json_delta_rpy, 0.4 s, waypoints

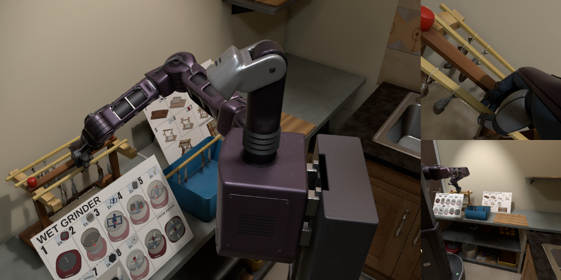R 553 -288 254, 1 0 -100, 85 -53 0, 6, tips 13 30 105, 20 48 106, 5 49 106, -8 36 47, -18 35 43. Base. Camera 58 624 1079, 11 -79 -60, -99 -14 1

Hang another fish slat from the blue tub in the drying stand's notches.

{"arm": {"position": {"x": 0.1, "y": -0.2, "z": 0.3}, "grip": 0.23, "thumb": {"thumb_x": -0.1, "thumb_y": -5.2, "thumb_z": 0.2}, "index": {"index_x": 0.1, "index_y": 7.1, "index_z": 0.0}, "middle": {"middle_x": 0.1, "middle_y": 5.2, "middle_z": 0.1}, "ring": {"ring_x": 0.0, "ring_y": -1.5, "ring_z": 2.0}, "little": {"little_x": 0.5, "little_y": -1.0, "little_z": 1.5}}}
